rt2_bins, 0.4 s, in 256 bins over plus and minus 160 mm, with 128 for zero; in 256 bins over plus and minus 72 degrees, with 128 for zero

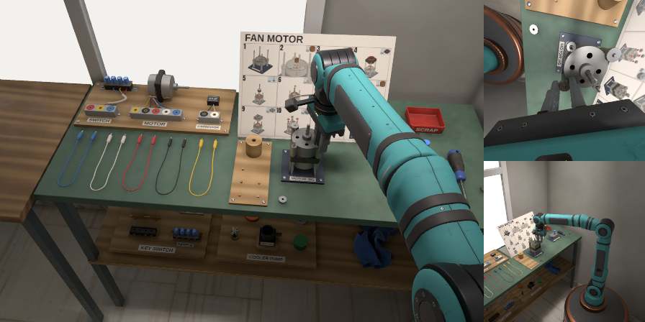R 512 339 131, 0 0 -100, 70 71 0, 20. Camera -212 151 882, 58 33 -75, 49 -87 -1

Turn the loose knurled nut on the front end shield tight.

0 128 128 128 128 128 74 255
